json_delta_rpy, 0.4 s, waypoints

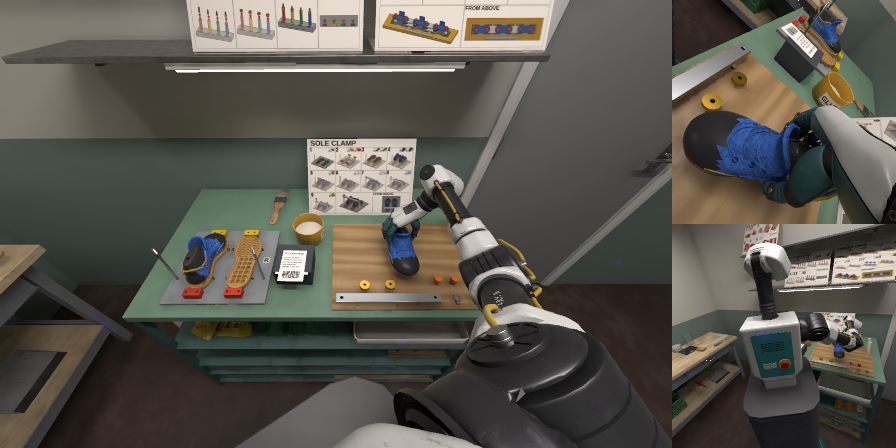R 429 -504 91, -2 0 -100, 41 91 -1, 56, tips 16 11 125, 21 82 125, 4 83 125, -13 83 122, -28 89 109. Base. Head -30 45. Camera 63 -49 709, 61 -35 -71, -50 -87 0

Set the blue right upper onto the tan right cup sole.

{"arm": {"position": {"x": 42.5, "y": 54.7, "z": 50.0}, "rotation": {"roll": -2.0, "pitch": 2.1, "yaw": -29.3}, "grip": 0.43, "thumb": {"thumb_x": 1.1, "thumb_y": 30.5, "thumb_z": -6.1}, "index": {"index_x": -0.4, "index_y": -15.6, "index_z": -2.0}, "middle": {"middle_x": 0.4, "middle_y": -9.7, "middle_z": -1.8}, "ring": {"ring_x": 0.2, "ring_y": -3.4, "ring_z": -0.2}, "little": {"little_x": -0.2, "little_y": 1.1, "little_z": 0.0}}, "base": {"forward": -0.1, "left": 0.0, "turn_left": 0.0}, "head": {"pan": 0.1, "tilt": 0.0}}
